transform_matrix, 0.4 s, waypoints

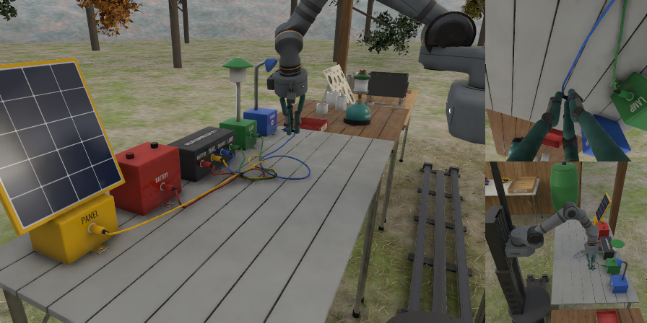R 579 -129 870, 1 -28 -96, 45 86 -25, 16. Base. Camera 223 951 1195, 42 -83 -36, -89 -45 0
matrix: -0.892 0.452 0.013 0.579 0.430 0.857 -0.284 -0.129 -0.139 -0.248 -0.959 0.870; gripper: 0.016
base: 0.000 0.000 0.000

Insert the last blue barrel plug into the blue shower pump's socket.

matrix: -0.860 0.511 -0.006 0.601 0.482 0.808 -0.338 -0.246 -0.168 -0.294 -0.941 0.868; gripper: 0.000
